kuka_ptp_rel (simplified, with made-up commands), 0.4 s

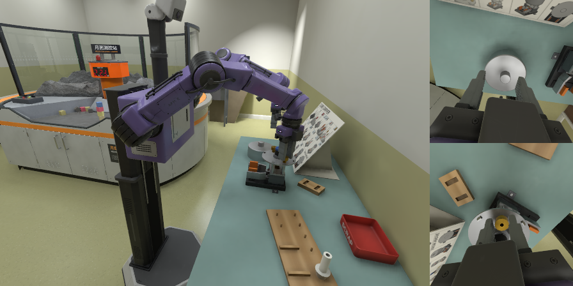R joints 132 -5 34 69 0 -80 108, 565 -23 152, 0 0 -100, -75 -66 0, 28. L joints 149 34 25 96 -20 -83 49, 520 282 181, 0 0 -100, -1 -100 0, 56. Torso joints 724. Base. Camera 466 -782 507, -22 89 -40, 97 24 2

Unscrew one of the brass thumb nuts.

R: PTP_REL {A1 -0.11, A2 0.22, A3 0.36, A4 0.06, A5 -0.47, A6 -0.02, A7 -1.28}
R: GRIP(0.0)
